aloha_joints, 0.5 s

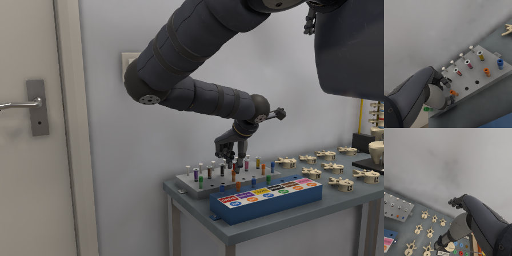R joints 91 50 -63 114 69 -96 57, 529 -206 438, 0 0 -100, 100 0 0, 96, tips 15 -12 123, 21 106 124, 4 106 125, -13 107 122, -28 104 102. L joints 58 24 -95 95 17 -76 96, 538 63 46, 6 1 -100, -98 -17 -6, 11, tips 15 -29 125, 15 -66 126, 6 -43 74, -10 -40 66, -21 -39 59. Torso joints 750. Camera -328 466 367, 93 -30 -21, -31 -95 -2
[1.019, 0.426, -1.657, 1.656, 0.303, -1.328, 1.674, 0.11, 0.015, -0.029, 0.125, 0.015, -0.066, 0.126, 0.006, -0.043, 0.074, -0.010, -0.040, 0.066, -0.021, -0.039, 0.059, 1.595, 0.881, -1.107, 1.981, 1.206, -1.684, 0.989, 1.00, 0.015, -0.012, 0.123, 0.021, 0.106, 0.124, 0.004, 0.106, 0.125, -0.013, 0.107, 0.122, -0.028, 0.104, 0.102, 0.750]

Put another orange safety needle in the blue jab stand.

[0.993, 0.413, -1.663, 1.615, 0.276, -1.300, 1.682, 0.00, 0.015, -0.037, 0.125, 0.016, -0.054, 0.126, 0.006, -0.044, 0.074, -0.010, -0.040, 0.066, -0.021, -0.039, 0.059, 1.595, 0.881, -1.107, 1.981, 1.206, -1.684, 0.989, 1.00, 0.015, -0.012, 0.123, 0.021, 0.106, 0.124, 0.004, 0.106, 0.125, -0.013, 0.107, 0.122, -0.028, 0.104, 0.102, 0.750]
